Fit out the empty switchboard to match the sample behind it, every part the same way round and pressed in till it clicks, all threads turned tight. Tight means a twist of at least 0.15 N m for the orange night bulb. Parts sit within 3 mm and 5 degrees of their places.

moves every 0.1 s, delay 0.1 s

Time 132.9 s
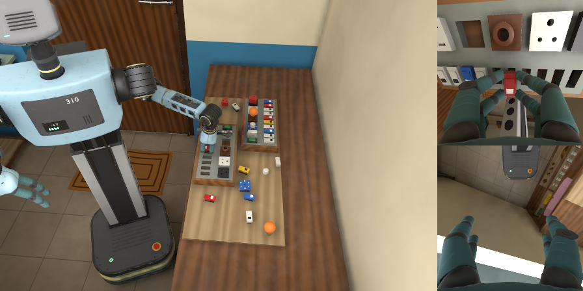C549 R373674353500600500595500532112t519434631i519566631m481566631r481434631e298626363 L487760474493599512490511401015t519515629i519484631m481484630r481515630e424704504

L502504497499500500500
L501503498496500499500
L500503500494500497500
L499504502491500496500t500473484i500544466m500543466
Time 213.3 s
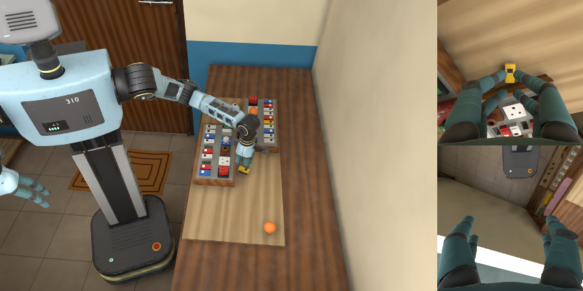C549 R373674353500600500595500532112t519434631i519566631m481566631r481434631e298626363 L525760455500600500461500408010t519513631i519487631m481488631r481513631e462704498

L500522500
L500525500
L500522500
L499515500
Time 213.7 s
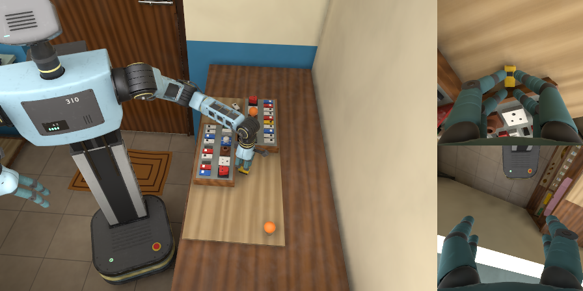C549 R373674353500600500595500532112t519434631i519566631m481566631r481434631e298626363 L525766454500600500461500408010t519513631i519487631m481488631r481513631e462705497

L500510500
L503506500
L506503500
L507503500m500499500
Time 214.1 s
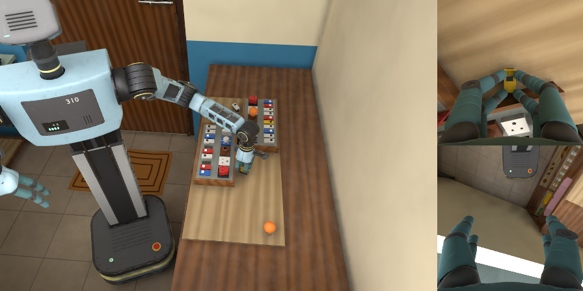C549 R373674353500600500595500532112t519434631i519566631m481566631r481434631e298626363 L526768454500600500461500408010t519513631i519487631m481488631r481513631e463705496

hold
hold
Lm500498501
hold
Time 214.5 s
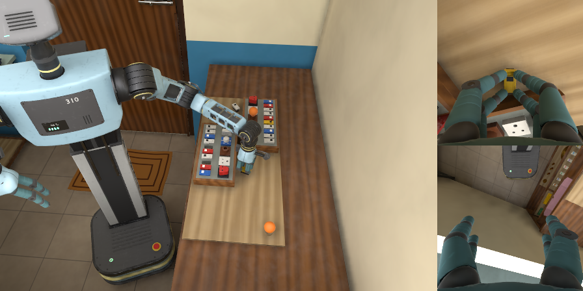C549 R373674353500600500595500532112t519434631i519566631m481566631r481434631e298626363 L527769454500600500461500408009t519513631i519487631m481488631r481513631e464705496

hold
L500499500m500498501
L500496500t500507500i500493500m500491501r500507499
L500493500t500516500i500484500m500482500r500516499
L500492501t500513500i500487500m500486500r500513500
L499493501t500507500i500492500m500493500r500508500e499501500
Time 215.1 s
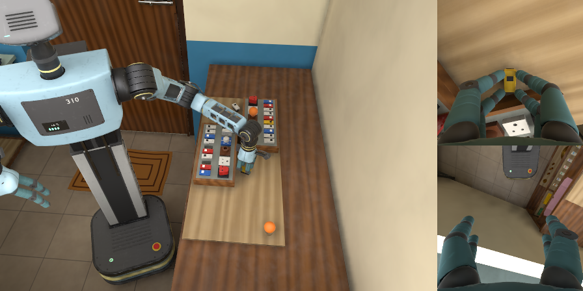C549 R374674353500600500595500532112t519434631i519566631m481566631r481434631e298626363 L527768454500600500461500408021t519519631i519482631m481481632r481518631e464705496

L499495501m500499500
hold
hold
hold
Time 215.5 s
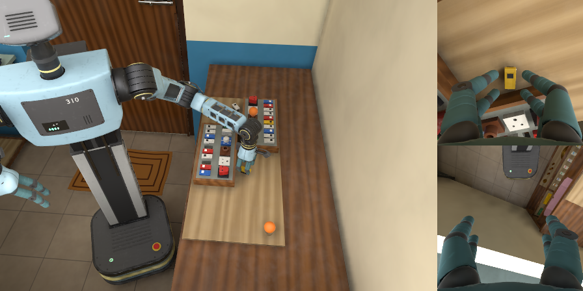C549 R373674353500600500595500532112t519434631i519566631m481566631r481434631e298626363 L527765454500600500461500408036t519526631i519474631m481474631r481526631e464705496

hold
L499507500
L499513500500501500500
L499517500
L499516501
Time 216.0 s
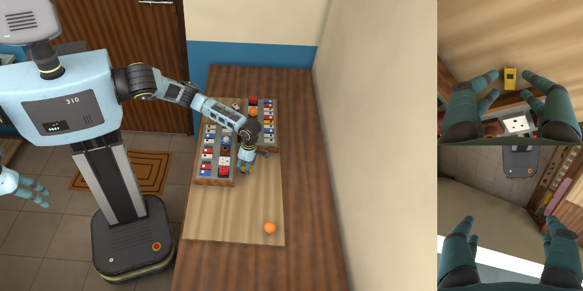C549 R373674353500600500595500532112t519434631i519566631m481566631r481434631e298626363 L527767454500600500460500408036t519526631i519474631m481474631r481526631e464705496

L499511501
Lt500494500i500506500m500507500r500494500
Lt500488500i500512500m500512500r500488500
L499501500
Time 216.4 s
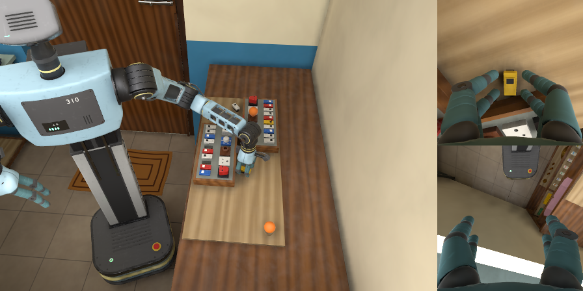C549 R373674353500600500595500532112t519434631i519566631m481566631r481434631e298626363 L527771454500600500460500408031t519523631i519476631m481476631r481524631e464706495

Lt500492498i500514496m500514496r500487497
Lt500482491i500529485m500529485r500472486
Lt500472483i500542470m500542470r500459471
Li500540472m500540472r500460472
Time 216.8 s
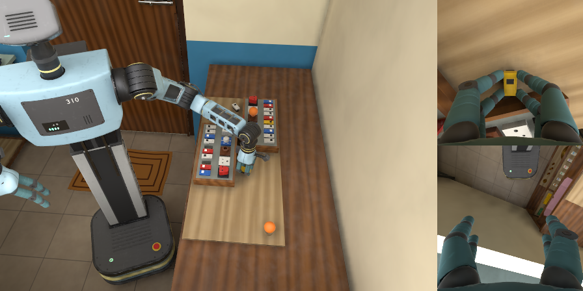C549 R373674353500600500595500532112t519434631i519566631m481566631r481434631e298626363 L527771454500600500460500408016t519516630i519484631m481484631r481516631e463706495

Lt500472484i500542469m500542469r500458470
Lt500472483i500543467m500543467r500458469
L500498501500499500500
L498485502500496500500
L495469503500489500500e494499505
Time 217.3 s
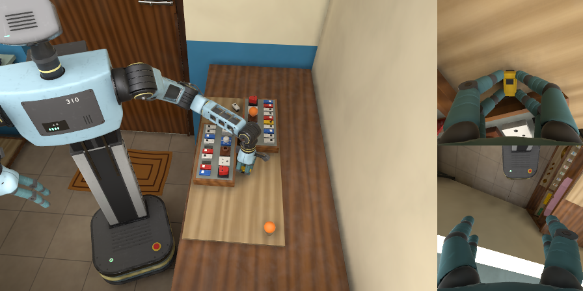C549 R373674353500600500595500532112t519434631i519566631m481566631r481434631e298626363 L527771454500600500460500408015t519515629i519484631m481484631r481515630e463706495

L488457508501471499500e486500508
L481453514502452499500e483497514
L475459519503437499500e480494518
L473469521503429500500e480492519
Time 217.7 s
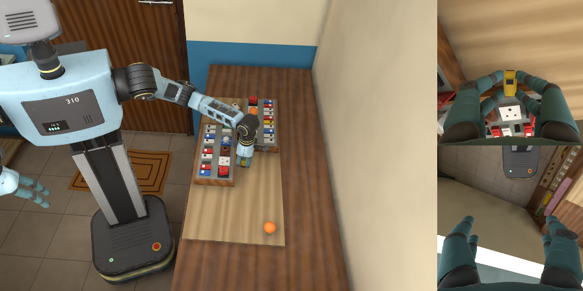C549 R373674353500600500595500532112t519434631i519566631m481566631r481434631e298626363 L523757457501600501492501400015t519515629i519484631m481484631r481515630e458705500

L473480522503426501500e478496514
L473488522503424501500e477498511
L473494522503424502500e477498511
L473497522503424502500e475500508
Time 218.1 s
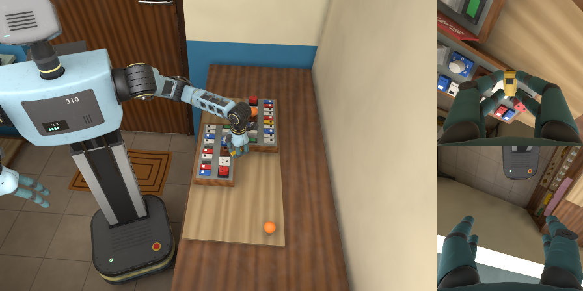C549 R373674353500600500595500532112t519434631i519566631m481566631r481434631e298626363 L516751463500600503557503418015t519515629i519484631m481484631r481515630e453704503

L472500523503424503500e473500507
L472501523502424503500e471501505
L472501523502424503500e467503502
L471501523501424503500e464503501
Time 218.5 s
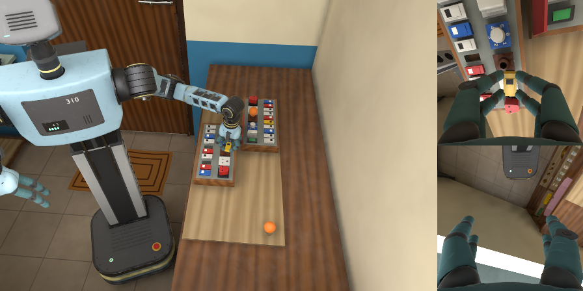C549 R373674353500600500595500532112t519434631i519566631m481566631r481434631e298626363 L506750470494600503600506497015t519515629i519484631m481484631r481515630e441704505

L470503522500425503500e460504497
L468505522500425504500
L466509521499425504500e451507487
L466514520499427503500t500473484i500544466m500543466r500458468e449505484
